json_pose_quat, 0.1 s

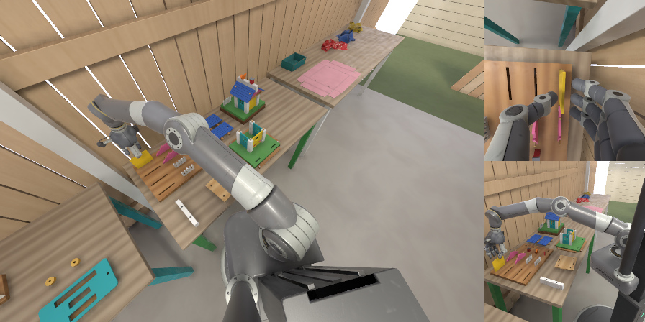R 596 587 136, 3 17 -99, 83 55 12, 23, tips 0 -24 176, 30 22 178, 0 22 178, -30 22 178. Base. Camera 8 143 812, 53 -11 -84, -20 -98 0
{"arm": {"position": [0.596, 0.587, 0.136], "rotation": [0.025, -0.468, -0.880, -0.081], "gripper": 0.023, "thumb": [0.000, -0.024, 0.176], "index": [0.030, 0.022, 0.178], "middle": [0.000, 0.022, 0.178], "ring": [-0.030, 0.022, 0.178]}, "base": [0.000, 0.000, 0.000]}

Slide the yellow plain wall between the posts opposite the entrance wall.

{"arm": {"position": [0.596, 0.587, 0.133], "gripper": 0.021, "thumb": [0.000, -0.021, 0.176], "index": [0.030, 0.020, 0.178], "middle": [0.000, 0.020, 0.178], "ring": [-0.030, 0.019, 0.178]}}
